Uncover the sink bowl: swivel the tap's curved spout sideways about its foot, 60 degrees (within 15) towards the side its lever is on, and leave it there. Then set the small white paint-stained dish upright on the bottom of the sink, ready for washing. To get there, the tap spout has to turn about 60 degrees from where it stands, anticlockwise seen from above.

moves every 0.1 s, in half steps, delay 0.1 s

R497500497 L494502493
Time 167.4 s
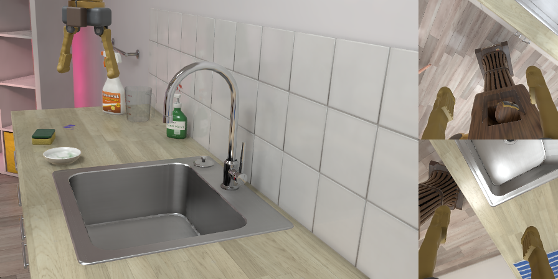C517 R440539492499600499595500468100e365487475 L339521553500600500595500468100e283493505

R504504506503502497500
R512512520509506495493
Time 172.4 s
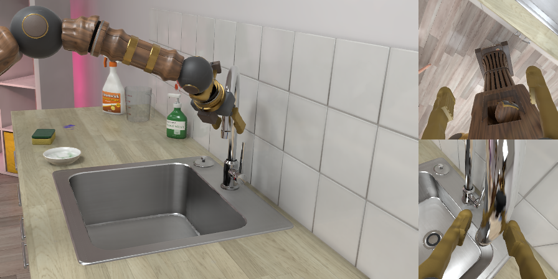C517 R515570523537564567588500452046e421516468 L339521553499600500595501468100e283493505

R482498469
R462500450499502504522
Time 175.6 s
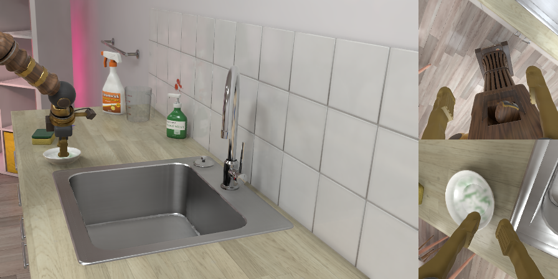C517 R395614590483587546530549418024e367522509 L339521553499600500595501468100e283493505

hold
R499496491
hold
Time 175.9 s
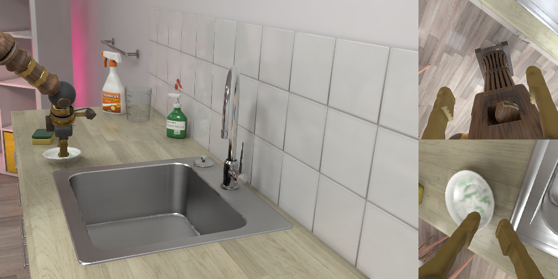C517 R395614590483587546530549418024e367522509 L339521553499600500595501468100e283493505

hold
R500496496
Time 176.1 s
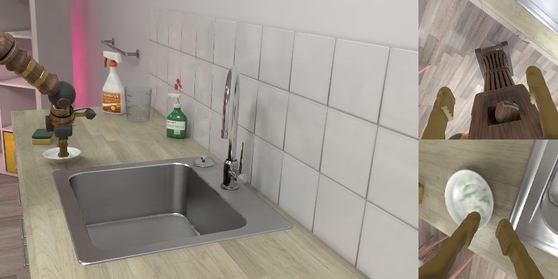C517 R395614589483587546530549418024e367521508 L339521553499600500595501468100e283493505

R500496496
hold
R500500496
R497510501500500500500
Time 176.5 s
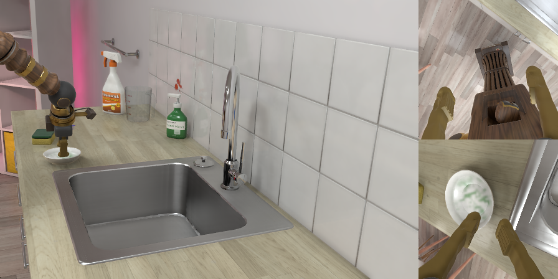C517 R395613589483587546530549418024e367521508 L339521553499600500595501468100e283493505

R496524505496500499500
R494538510
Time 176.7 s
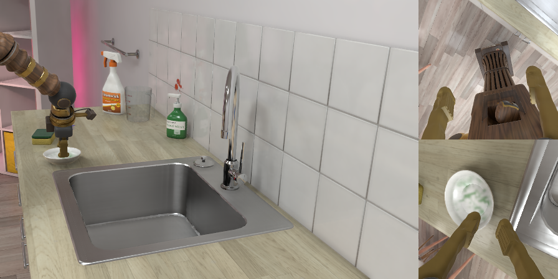C517 R395614590483587546530549418024e367522509 L339521553499600500595501468100e283493505

R491544512496500499500
R494536510
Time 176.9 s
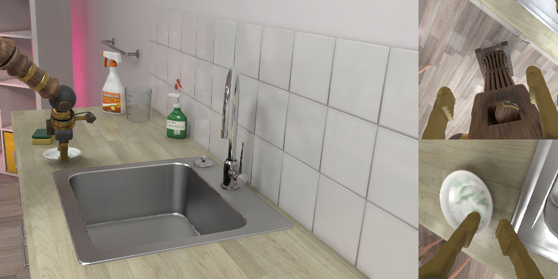C517 R395618591484588544531547417024e367525510 L339521553499600500595501468100e283493505

R495524507
R497512501
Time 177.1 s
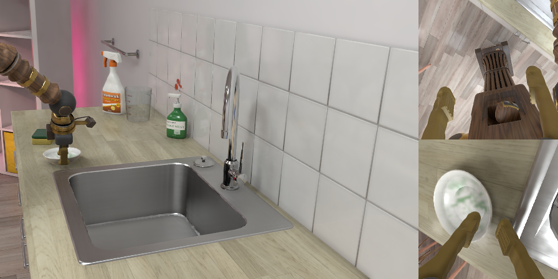C517 R394622593484589543531546417024e368528512 L339521553499600500595501468100e283493505

hold
hold
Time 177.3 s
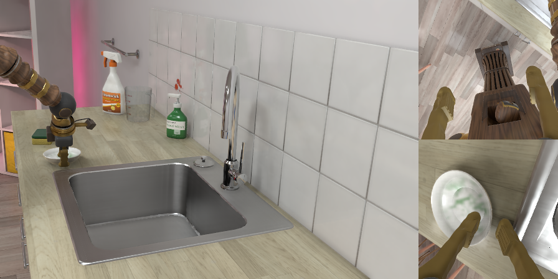C517 R394623593484589543531546417024e368530512 L339521553499600500595501468100e283493505

R498496493502500501476
hold
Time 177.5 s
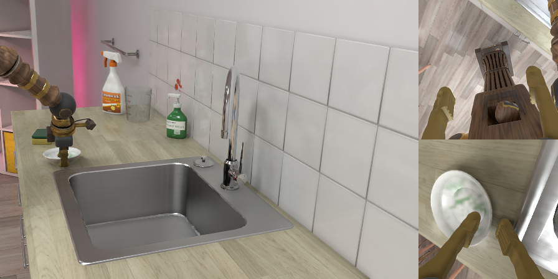C517 R394623593484589543531546417024e368530512 L339521553499600500595501468100e283493505

hold
R500496496
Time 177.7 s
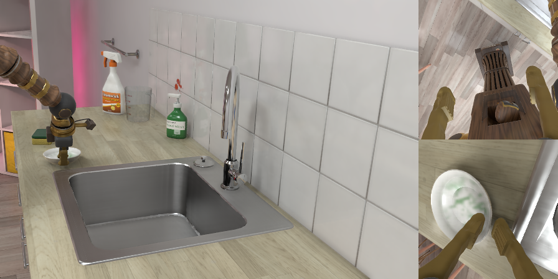C517 R394623593484589543531546417005e368530512 L339521553499600500595501468100e283493505

hold
hold
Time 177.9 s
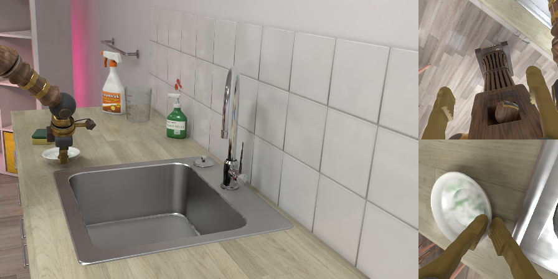C517 R394623593484589543531546417003e368530512 L339521553499600500595501468100e283493505

R500494494
R500484494
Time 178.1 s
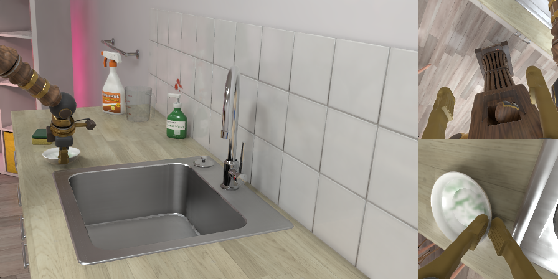C517 R394623593484589543531546417003e368530512 L339521553499600500595501468100e283493505

R504468491
R511452483
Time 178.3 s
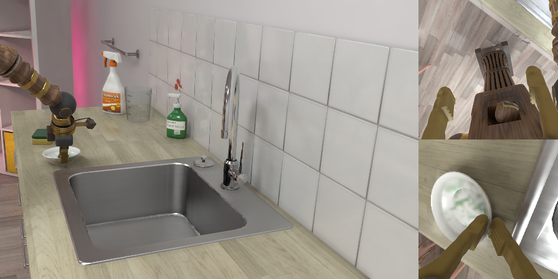C517 R394622593484589543531546417003e368530512 L339521553499600500595501468100e283493505

R521444474
R524448471
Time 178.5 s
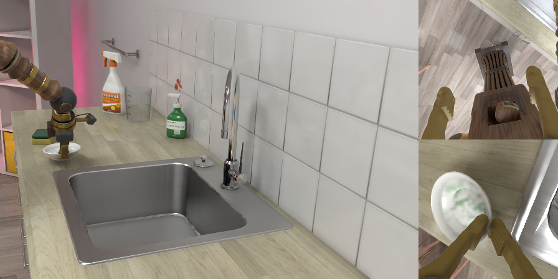C517 R395618592484589543531546417003e368527511 L339521553499600500595501468100e283493505

R523462475
R513478484
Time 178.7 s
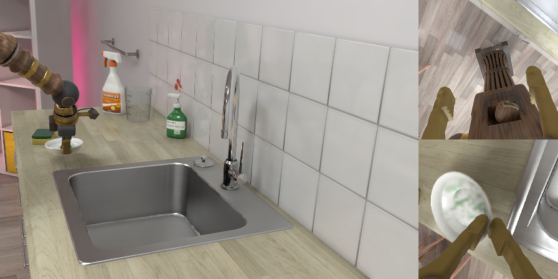C517 R398613590484589544531546417003e368523509 L339521553499600500595501468100e283493505

hold
R500496494
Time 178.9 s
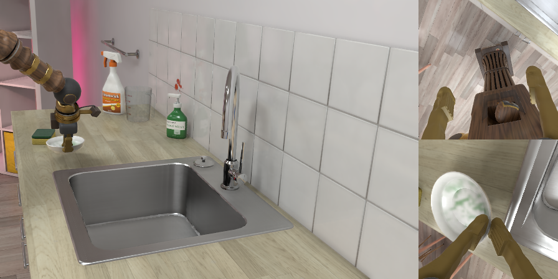C517 R399612589484589543531546417003e369522508 L339521553499600500595501468100e283493505

hold
hold
R511496489500504500500
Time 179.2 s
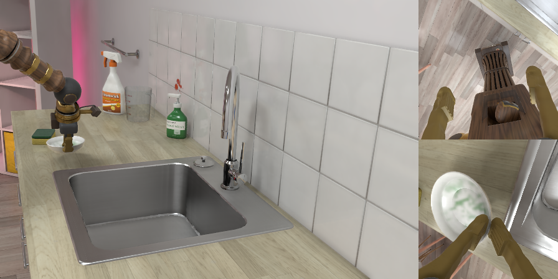C517 R399612589484589543531546417003e369521508 L339521553499600500595501468100e283493505

R527496481500508500500
R550496470502512501500e530532512
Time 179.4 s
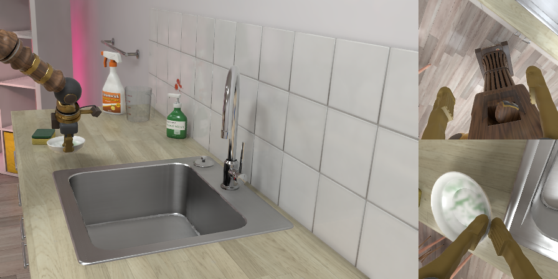C517 R399612589484589543530546417003e369521508 L339521553499600500595501468100e283493505

R569498461502516501500
R588498451501522503500
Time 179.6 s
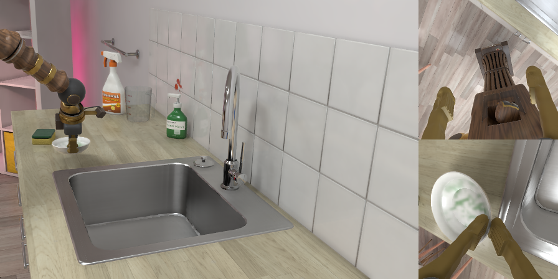C517 R405612586486589544526546415003e371521508 L339521553499600500595501468100e283493505

R603498442499526502500
R612496439500528500500
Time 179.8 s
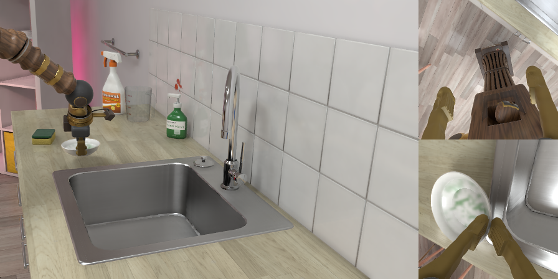C517 R413612582489589545520546414003e374520507 L339521553499600500595500468100e283492505

R616498436500528500500
R616502436500528500500e565540500
